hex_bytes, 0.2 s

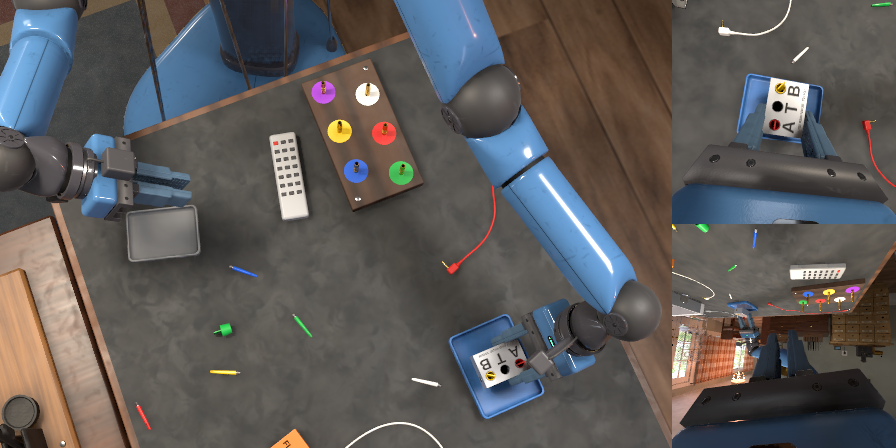R -207 1076 288, 82 58 -1, -15 22 97, 15. L 252 1240 81, -49 85 -20, -38 0 92, 50. Base. Camera 1293, 0 98 22, 100 0 0

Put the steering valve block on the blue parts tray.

800800800800800800D7D7AF7F988B80080080093A800800800
